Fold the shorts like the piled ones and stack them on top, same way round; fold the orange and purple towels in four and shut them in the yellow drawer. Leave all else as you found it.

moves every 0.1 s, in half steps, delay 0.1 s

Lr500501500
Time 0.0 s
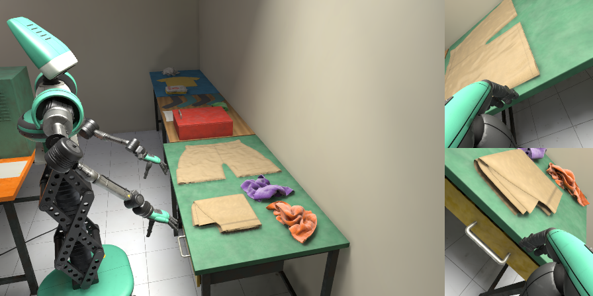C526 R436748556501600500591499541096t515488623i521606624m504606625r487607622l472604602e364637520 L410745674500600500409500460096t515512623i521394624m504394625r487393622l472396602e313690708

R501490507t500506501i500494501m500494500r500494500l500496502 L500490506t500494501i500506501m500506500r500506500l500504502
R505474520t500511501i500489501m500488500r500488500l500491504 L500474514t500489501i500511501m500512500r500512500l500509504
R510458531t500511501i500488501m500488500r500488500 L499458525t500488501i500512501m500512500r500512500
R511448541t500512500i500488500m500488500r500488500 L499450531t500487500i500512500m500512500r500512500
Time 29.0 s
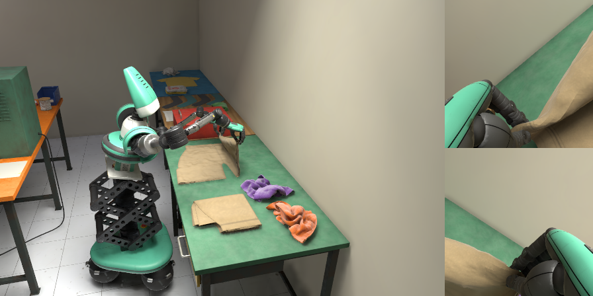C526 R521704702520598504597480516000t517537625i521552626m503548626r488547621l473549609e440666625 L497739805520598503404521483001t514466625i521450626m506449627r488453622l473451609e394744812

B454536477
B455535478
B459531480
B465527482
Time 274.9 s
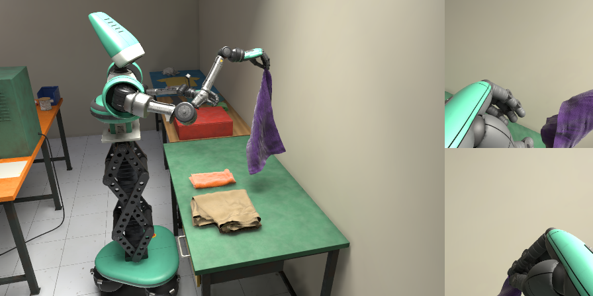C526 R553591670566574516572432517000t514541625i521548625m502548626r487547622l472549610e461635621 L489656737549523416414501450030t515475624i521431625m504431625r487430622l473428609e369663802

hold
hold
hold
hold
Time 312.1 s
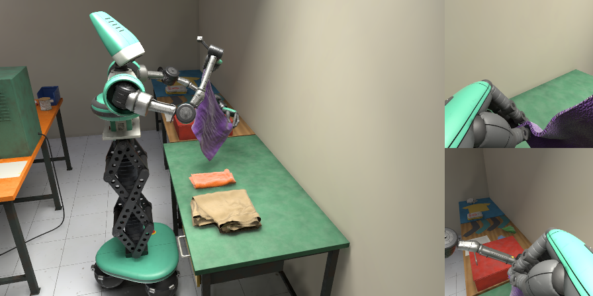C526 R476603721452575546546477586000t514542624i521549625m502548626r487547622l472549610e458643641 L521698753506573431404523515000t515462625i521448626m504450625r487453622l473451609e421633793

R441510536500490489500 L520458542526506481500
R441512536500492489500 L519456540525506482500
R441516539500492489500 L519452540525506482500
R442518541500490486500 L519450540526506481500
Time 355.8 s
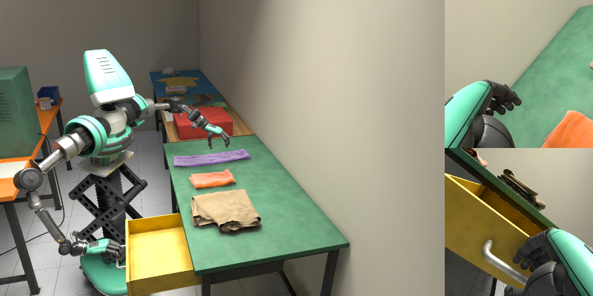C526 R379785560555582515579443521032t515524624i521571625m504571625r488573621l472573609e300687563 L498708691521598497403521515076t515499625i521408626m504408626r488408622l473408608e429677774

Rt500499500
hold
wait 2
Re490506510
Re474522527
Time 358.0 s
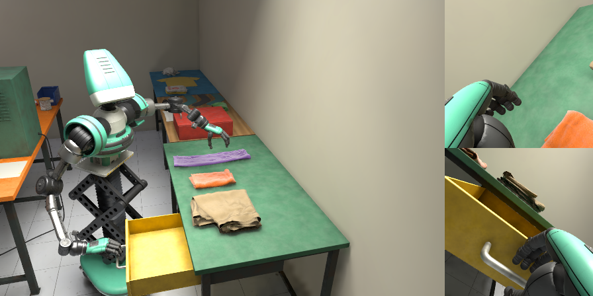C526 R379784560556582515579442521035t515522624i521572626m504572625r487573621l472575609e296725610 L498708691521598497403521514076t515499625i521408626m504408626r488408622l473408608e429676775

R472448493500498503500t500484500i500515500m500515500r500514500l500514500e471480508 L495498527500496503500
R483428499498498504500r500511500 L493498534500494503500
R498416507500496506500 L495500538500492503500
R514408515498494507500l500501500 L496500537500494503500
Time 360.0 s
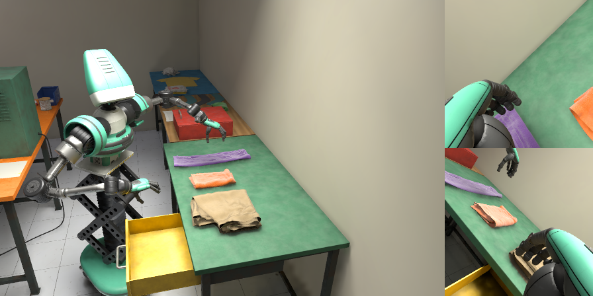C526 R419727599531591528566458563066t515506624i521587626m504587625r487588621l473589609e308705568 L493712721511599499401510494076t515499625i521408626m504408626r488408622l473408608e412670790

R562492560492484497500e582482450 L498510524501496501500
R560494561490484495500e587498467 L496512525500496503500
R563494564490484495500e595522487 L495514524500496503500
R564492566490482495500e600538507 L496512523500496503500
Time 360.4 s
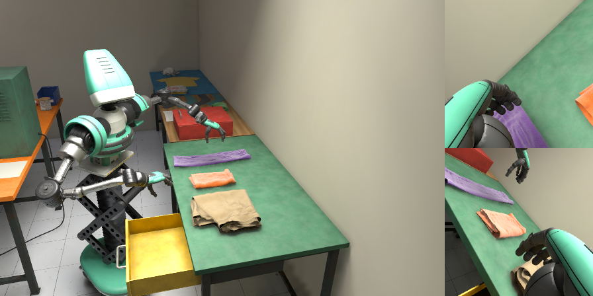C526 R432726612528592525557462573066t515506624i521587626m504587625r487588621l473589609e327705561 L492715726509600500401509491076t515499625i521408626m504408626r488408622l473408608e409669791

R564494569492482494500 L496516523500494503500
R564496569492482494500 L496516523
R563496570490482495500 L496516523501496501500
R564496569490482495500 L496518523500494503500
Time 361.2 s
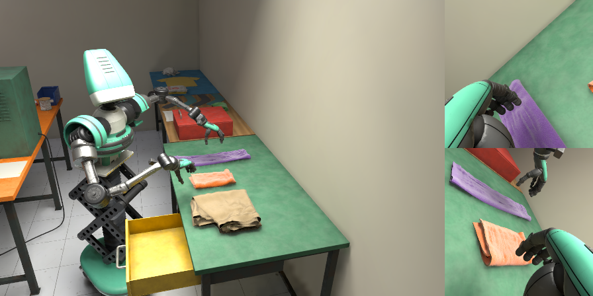C526 R459725640527594519533472590066t515506624i521587626m504587625r487588621l473589609e370713575 L491723736505600500401505484076t515499625i521408626m504408626r488408622l473408608e404666794

R563504556493482493500 L496520523500494500500
R563510553495480491500 L496522523501494501500
R564522550495478489500 L495524521500496503500
R565532549495476489500 L496526523500496503500
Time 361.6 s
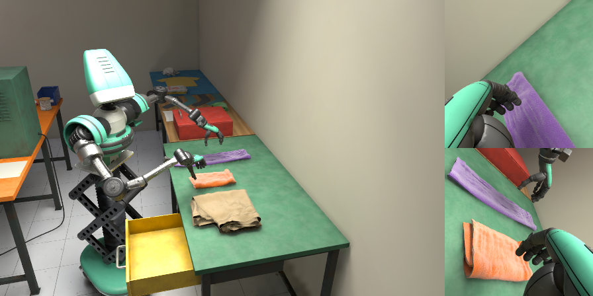C526 R473727652529594519517476596066t515506624i521587626m504587625r487588621l473589609e385711586 L490728741504600500402504481076t515499625i521408626m504408626r488408622l473408608e402666795

R565540546496476490500 L496528523500496503500
R565544546498478489500 L497528520500496503500
R554540537496482490500 L497524517
R540530525497486491500 L498518513500498500500
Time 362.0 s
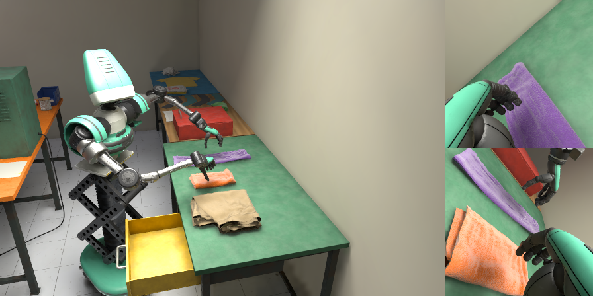C526 R487736662532593521499479598066t515506624i521587626m504587625r487588621l473589609e397706601 L489734745502600500402502478076t515499625i521408626m504408626r488408622l473408608e401665795

R521516513 L498508507500498500500
R507506504500498497500 L499502501
hold
hold
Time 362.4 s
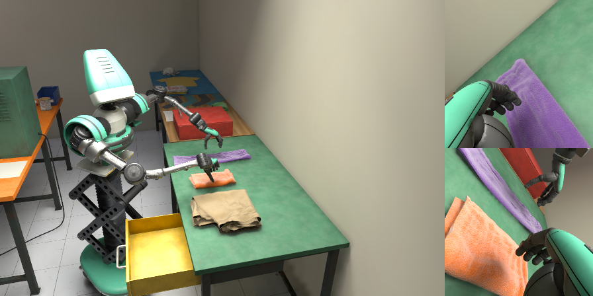C526 R490738664533592521495479598066t515506624i521587626m504587625r487588621l473589609e399704604 L489735746502600500403502477076t515499625i521408626m504408626r488408622l473408608e401665795

R501504499503500500500t500502500m500499500r500498500 L500506500
R504508499506498500500t500507500i500494500m500493500r500493500l500495500 L500516500500498500500
R506514497508498500500t500512500i500489500m500488500r500488500l500490500 L499524499
R507518496508498500500t500504500i500498500m500499500r500495500l500495499 L499528499500498500500
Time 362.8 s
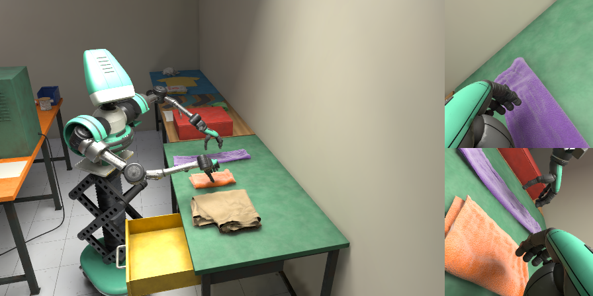C526 R490740664533591525494475597055t515512624i521582626m504581625r487581621l473583611e400704605 L489738746502600500403502477076t515499625i521408626m504408626r488408622l473408608e402666795

R507520496508498500500t501516498i500493499m500497499r500495500l499495498 L500530500
R506520497510498502500t500502500i500496500m500497500l499505499 L501530501500496500500
R504522499511498500500t500502500m500495500l500498500 L500530500
R503522500510498499500t500502500i500498500m500499500 L497532500500498500500
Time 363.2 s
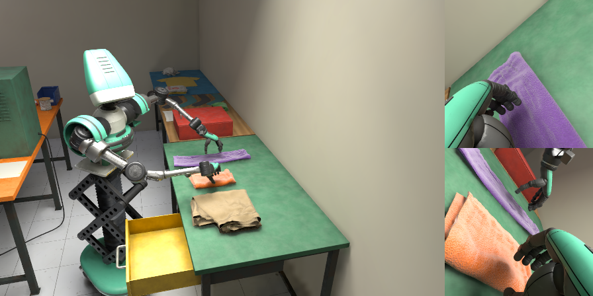C526 R492745663532589532493468595042t515519624i521576625m504577625r487577621l472582609e401704609 L489745746502600500403502475076t515499625i521408626m504408626r488408622l473408608e404668794

R503524500506498500500t501516497i500492498m500497499r500499500l500496500 L499530501
R503524503t500499500i501500500m500499500e508492509 L500530500
R503524503i500502501e508492506 L500530500
R503526503i500504501e507492510 L500530500
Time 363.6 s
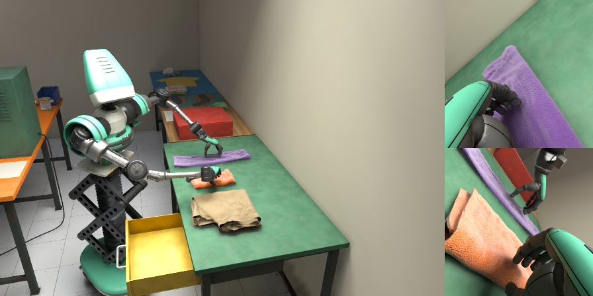C526 R492750664531588535492466594037t515522624i521574625m504575625r487576621l472578609e402703611 L489752746502600500403502474076t515499625i521408626m504408626r488408622l473408608e405671793

R503520503e505492511 L500522500
R500514503e504494507 L500516500
R499508501
Lt500498500m500501500r500504500l500502501
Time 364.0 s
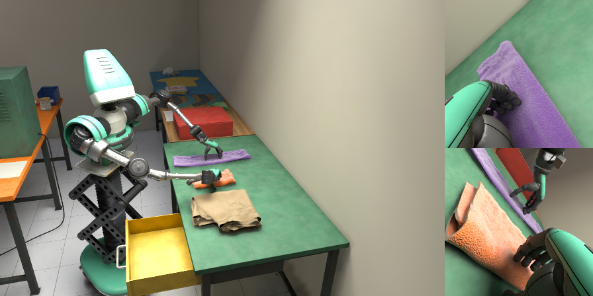C526 R492753664531588535492466594042t515518624i521575625m504576625r487576621l472578609e403701613 L489755746502600500403502474076t515499625i521408626m504408626r488408622l473408608e406672793

Lt500493500i500503500
Lt500488500i500505500m500503499r500504500l500502501
Ri500501500 L500502500t500490500r500503500l500502500
Lt500494500i500504500m500504500r500504500l500504500
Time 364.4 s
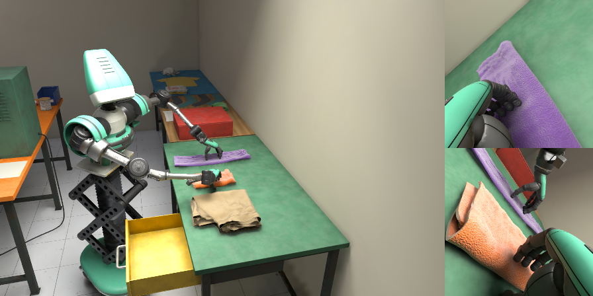C526 R492753664531588535492466594042t515518624i521575625m504576625r487576621l472578609e403701613 L489755746502600500403502474065t515491625i521411626m504410625r488412622l473411609e406672793

Li500503500m500504500r500505500l500505500
R500502500 Lt500499500i500503500m500504500r500505500l500504500
Ll500503500
Lm500502500r500503500
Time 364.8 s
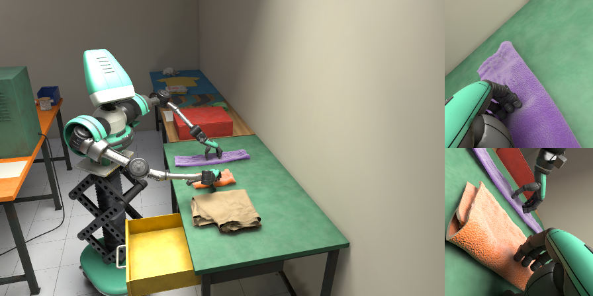C526 R492754664531588535492466594043t515518624i521576625m504576625r487576621l472578609e403701613 L489755746502600500403502474062t515491625i521414626m504414625r488419622l473417609e406672793

Ri500499500 Lt501500500l500501500
Ll500501500
Rt500504500i500495500m500495500r500495500l500495500 Lt501492500i500505500m500504500
R501502501 Lt501478497i500512499m500507499
Rt500504500i500495500m500495500r500495500l500495500 Lt503465493i500519498m500511499r500501500l500501500
Rt500504500i500495500m500495500r500495500l500495500 Lt503464489i500521496m500513498r500505500l500505500
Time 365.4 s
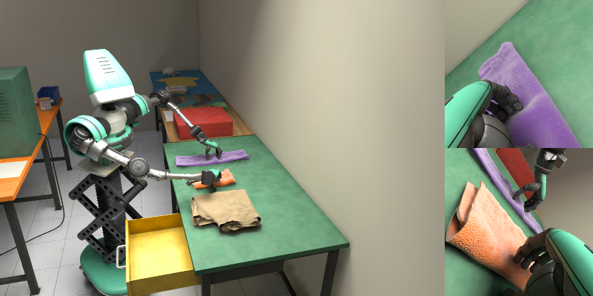C526 R493754665531588535492466594034t515522624i521571625m504571625r487571621l472573609e403701613 L489755746502600500403502474025t517466621i521428625m504423624r488420622l473418609e406672793

Ri500495500m500495500r500495500l500495500 Lt502474490i500519496m500514498r500510500l500509500
Rt500503500i500495500m500495500r500495500l500495500 L500502500t501484494i499515496m500513498r500512500l500512500
Rt500503500i500495500m500495500r500495500l500495500 Li499514497m500511499r500510500l500510500
Rt500504500i501495500m500495500r500495500l500495500 Lt501488496i499514497m500510499r500507500l500508500
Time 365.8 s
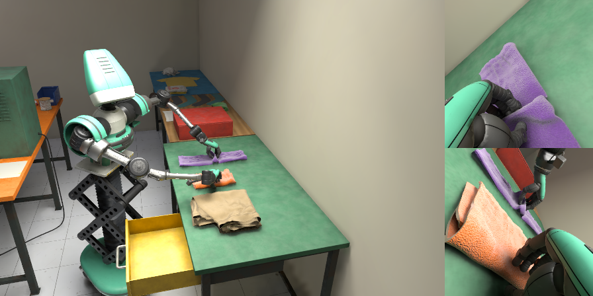C526 R493754665531588535492466594026t515525624i520566625m504565625r487565621l472568609e403701613 L489755746502600500403502474005t517454618i520435624m504433623r488432622l472430609e406672792

Rt500504500i501495500m500495500r500495500l500495500 Lt501487494i500515495m501510498r500506500l500506500
R500500500t500504500i500495500m500495500r500495500l500495500 Lt502484493i500517495m501510498r500506500l500505500
Rt500504500i500494500m500495500r500495500l500495500 Lm501510497l500504500
Rt500504500i500494500m500495500r500495500l500495500 Lt502483492m500510497r500504499l500503500
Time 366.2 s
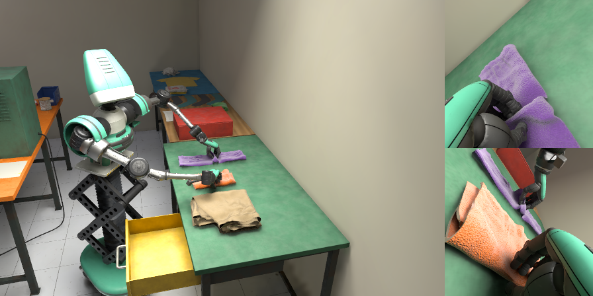C526 R493754664531588535492466594015t515530624i521560626m504559625r487559622l472561609e403701613 L489755746502600500403502474003t517455619i521437625m504436625r488438622l472437609e406672793

Rt500504500i500494500m500495500r500495500l500495500 Lt502482491i499518493m500511496r500504499l500503500
Rt500504500i500493499m500495500r500495500l500495500 Lt502481491
Rt500504500i500493499m500495500r500495500l500495500 Li500519493m500511496l500502500
Rt500505500i500493499m500495500r500495500l500495500 Lr500502500
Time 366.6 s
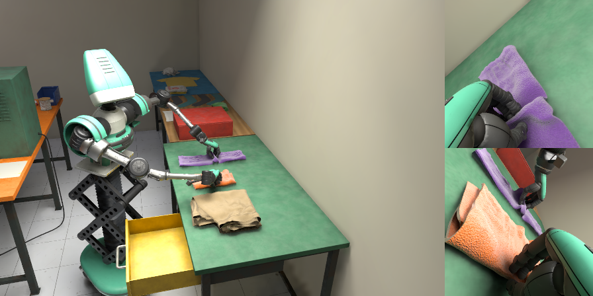C526 R493754664531588535492466594005t515534624i521554626m504553626r487553622l472555609e403701613 L489755746502600500403502474003t517455619i520437625m504437625r488441621l472440609e406672793

Rt500505500i500494499m500494500r500495500l500495500 Lt502480490m501512496l500501500
Rt500506500i500494499m500494500r500496500l500495500 Li498519493r500502500l500501500
Rt500505500i499496499m500497499 Ll500501500
Rt502518494i498489496m501494496 Lt501479489i498520492m501512495r500502500l500502500
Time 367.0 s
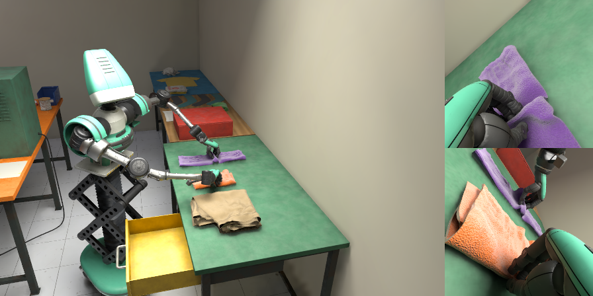C526 R493754664531588535492466594002t515534626i522551626m504550627r487548622l472549609e403701613 L489755746502600500403502474002t517455620i520438625m504438626r488443622l472441609e406672793

Rt504532486i497482492m501490494
Rt506541479i497476489m501487493
R501502501
R500504503
R498504504e500496494
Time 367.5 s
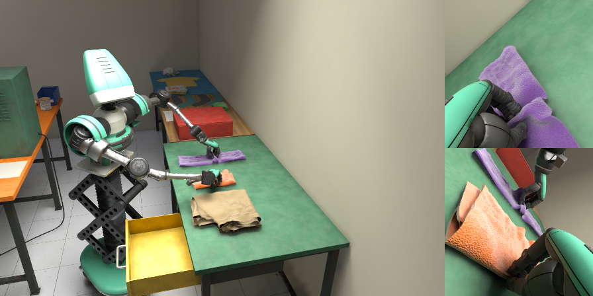C526 R493754665531588535492466594000t515535625i522550626m507550627r487547622l472549609e403701613 L489755746503600500403502474002t517455620i520438625m504438625r488444622l472443609e406672793

R500504506e502496493
R500506506e501496499
Rm498487493e501498501
R498506504
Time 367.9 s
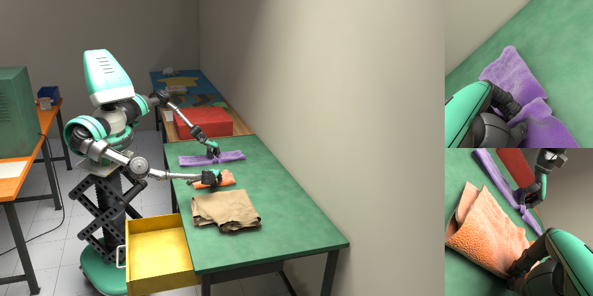C526 R493754665532588535492466594000t515535625i522550626m507550626r487547622l472549609e404700612 L489755746503600500403503474002t517455620i520438625m504438625r488444622l472443609e406672793

R498506507 Lm500512495
R498506507
R498506507e501496499
R498504507e502494496 Lr500501500
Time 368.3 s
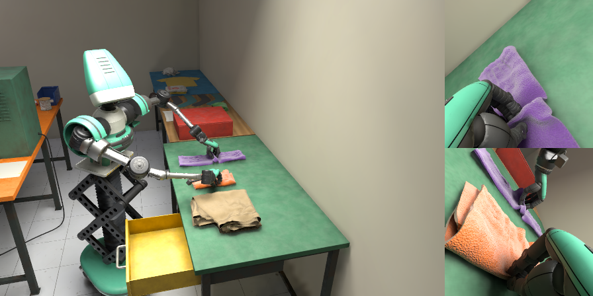C526 R492754667532588535492466594000t514535625i521550626m505550627r487547622l472549609e404700612 L489755746503600500403502474002t517455620i520438625m504438626r488444622l472443609e406672793

Re501496499 Li500521492
R498504507 L499504501
hold
R498502507 Lt503478488m501512495l500501500
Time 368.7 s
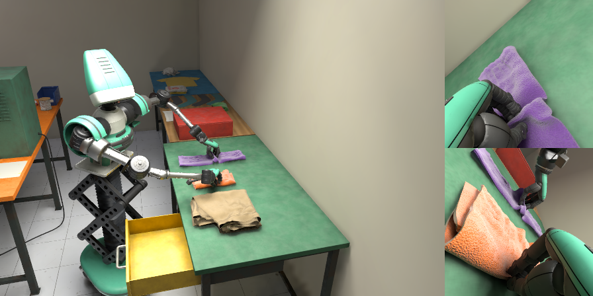C526 R492754667532588535492466594000t514535625i521550626m505550627r487547622l472549609e404699612 L489755746503600500403503474002t517455620i519438625m504438626r488444622l472443609e406672793

R498502507e503496497
R498504507e503494497 Lr500501500
Re501498499
hold
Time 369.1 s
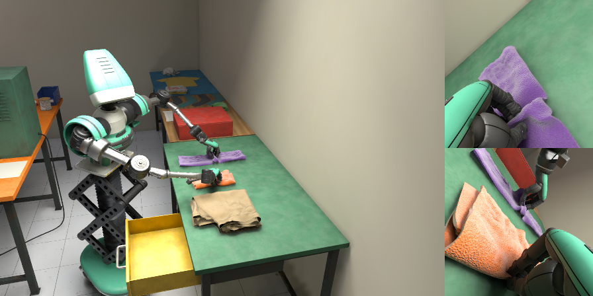C526 R492754668531588535492466594000t514535625i521550626m505550627r487547622l472549609e404698611 L489755746503600500403503474002t517455620i519438625m504438626r488444622l472444609e406672793

hold
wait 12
R500496503 L499496501
R498492504 L499488501
R498486504 L500478500t503477488m501512495r500501499
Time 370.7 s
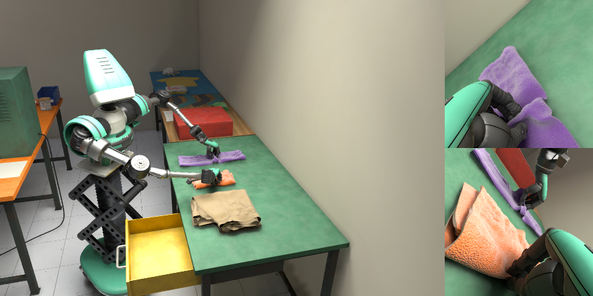C526 R492753668531588535492466594000t515535625i522550626m505550627r487547622l472549609e404698611 L489754746502600500403502474002t517455620i519439625m504438626r488445622l472444609e406671793

R497480503e501490483 L499468499
R497478503 L499466499m500512495
R499478501 L500466500r500501500
R500478503 L500468500m500513495
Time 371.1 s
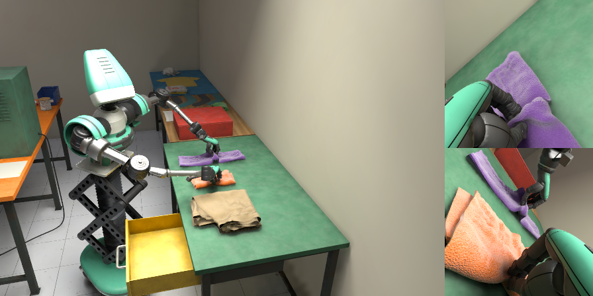C526 R492750669531588535492466594000t515535625i522550626m505549626r487547622l472549609e404697607 L489748746502600500403502474001t517455620i519439625m504438626r488445621l472444609e404669794

R500478503 L500466500i501521492
R498480504 L500468500
R499480501 L500468500r500501500l500501500
R499484501 L500474500t502476487
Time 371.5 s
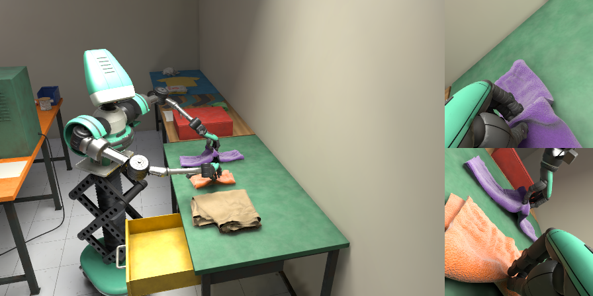C526 R492745670531588535492466594000t515535625i522550626m505547626r487547622l472549609e404696605 L489741746502600500403502474001t518456621i523440626m503439626r488446622l472444609e403667794

R499488501 L500482500m501513494r500501500
Lt501475487
L500496500
Li496521491
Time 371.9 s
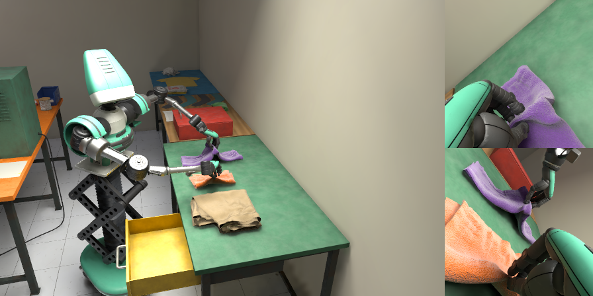C526 R492743670531588535492466594000t515535625i522550626m505547626r487547622l472549609e404695604 L489738746502600500403502474001t519455621i524440626m503440626r488447622l472445609e402666795

Lr500501500l500501500
hold
hold
L499500501
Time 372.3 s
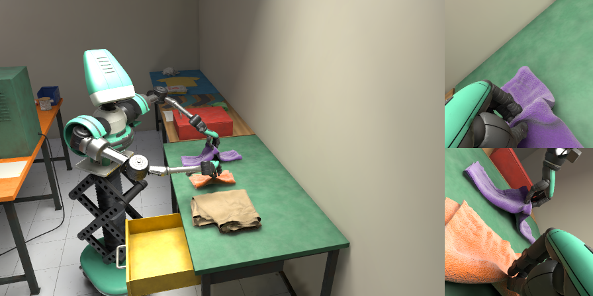C526 R492743670531588535492466594000t515535625i522550626m505547626r487547622l472549609e404695604 L489738746502600500403502474000t517455621i519439626m502440626r488448622l472446609e402666795

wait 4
R502504496 L500492500
R503508492 L500484500
R502512487 L499476501
R502512487 L497472500
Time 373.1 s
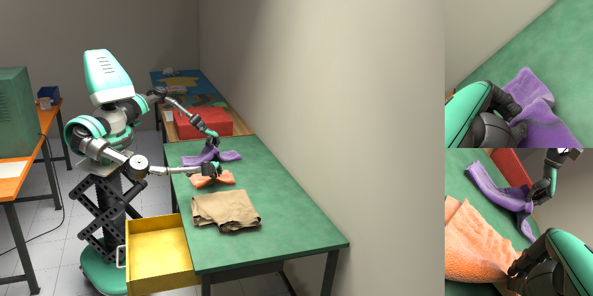C526 R492744669531588535492466594000t515535625i522550626m505547626r487547622l472549609e404695605 L489736746502600500403502474000t517455621i519439626m502440626r488448622l472446609e401666795

R503514486 L499470499
R502514487 L500468500
R502516487 L499470501
R502516490 L499470501
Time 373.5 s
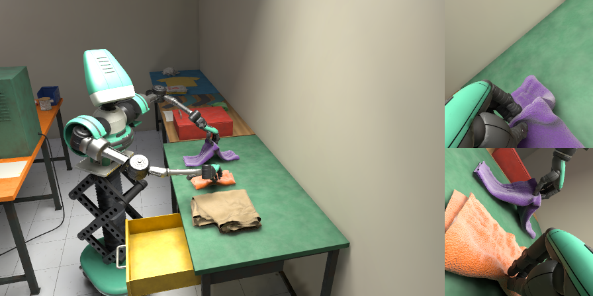C526 R493748666531588535492466594000t515535625i522550626m505547626r487547622l472549609e404696607 L489729746502600500403502474000t517455621i519439626m502440626r488448622l472446609e400664795

R500514492 L500468500
R500514492 L500468500
R500514492 L500470500
R502514493 L500472500
